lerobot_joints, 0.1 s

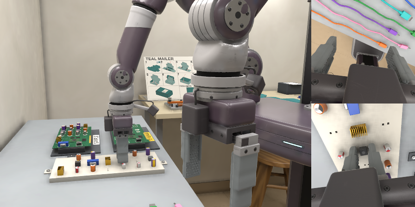R joints 15 26 23 109 0 21 3, 394 -275 18, 0 0 -100, -29 -96 0, 21. L joints -6 16 16 104 0 43 6, 430 149 132, 0 0 -100, 0 -100 0, 94. Torso joints 652. Base. Camera 688 447 319, -47 -86 -19, -88 48 0
{"right_j1.pos": 14.5, "right_j2.pos": 26.4, "right_j3.pos": 23.0, "right_j4.pos": 109.4, "right_j5.pos": 0.1, "right_j6.pos": 21.3, "right_j7.pos": 2.5, "right_grip.pos": 23, "left_j1.pos": -6.1, "left_j2.pos": 16.5, "left_j3.pos": 16.3, "left_j4.pos": 104.1, "left_j5.pos": -0.1, "left_j6.pos": 43.2, "left_j7.pos": 6.2, "left_grip.pos": 100, "t1.pos": 651.7, "forward.pos": 0.0, "left.pos": 0.0, "turn_left.pos": 0.0}

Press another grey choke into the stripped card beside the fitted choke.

{"right_j1.pos": 14.5, "right_j2.pos": 26.6, "right_j3.pos": 23.2, "right_j4.pos": 109.3, "right_j5.pos": 0.1, "right_j6.pos": 20.9, "right_j7.pos": 2.5, "right_grip.pos": 23, "left_j1.pos": -6.1, "left_j2.pos": 16.4, "left_j3.pos": 16.3, "left_j4.pos": 104.1, "left_j5.pos": -0.1, "left_j6.pos": 43.2, "left_j7.pos": 6.2, "left_grip.pos": 100, "t1.pos": 651.8, "forward.pos": 0.1, "left.pos": -0.1, "turn_left.pos": 0.0}
